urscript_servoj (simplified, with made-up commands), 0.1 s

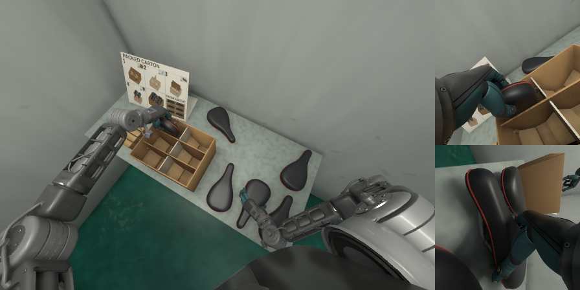R joints -9 47 -83 109 -57 -78 64, 162 -210 33, 31 -54 -78, 87 50 0, 96, tips 15 -18 120, 21 109 123, 4 111 123, -13 109 120. L joints 68 18 -85 63 83 -41 -19, 646 -5 252, 4 -2 -100, -52 85 -4, 30, tips 15 -22 125, 24 -67 125, 6 -67 125, -10 -43 56. Torso joints 457. Base. Head -30 68. Camera 209 -29 896, 32 -19 -93, -50 -86 0
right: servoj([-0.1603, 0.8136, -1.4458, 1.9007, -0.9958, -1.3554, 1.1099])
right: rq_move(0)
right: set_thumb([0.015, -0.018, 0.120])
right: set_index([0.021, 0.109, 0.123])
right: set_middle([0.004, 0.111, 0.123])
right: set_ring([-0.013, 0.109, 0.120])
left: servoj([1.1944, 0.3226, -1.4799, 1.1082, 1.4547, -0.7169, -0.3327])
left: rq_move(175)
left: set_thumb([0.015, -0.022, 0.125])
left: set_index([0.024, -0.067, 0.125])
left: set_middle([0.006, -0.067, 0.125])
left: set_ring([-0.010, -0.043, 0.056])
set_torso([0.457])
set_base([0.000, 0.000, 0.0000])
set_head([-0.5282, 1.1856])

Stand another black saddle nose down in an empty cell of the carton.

right: servoj([-0.1600, 0.8133, -1.4452, 1.8988, -0.9924, -1.3543, 1.1097])
right: set_thumb([0.016, -0.018, 0.118])
right: set_index([0.021, 0.106, 0.123])
right: set_middle([0.004, 0.108, 0.123])
right: set_ring([-0.013, 0.108, 0.120])
left: servoj([1.1825, 0.3205, -1.4778, 1.1007, 1.4524, -0.7037, -0.3443])
left: rq_move(215)
left: set_thumb([0.017, -0.042, 0.120])
left: set_index([0.022, -0.057, 0.123])
left: set_middle([0.006, -0.058, 0.122])
set_base([0.000, 0.000, 0.0001])
set_head([-0.5309, 1.1856])
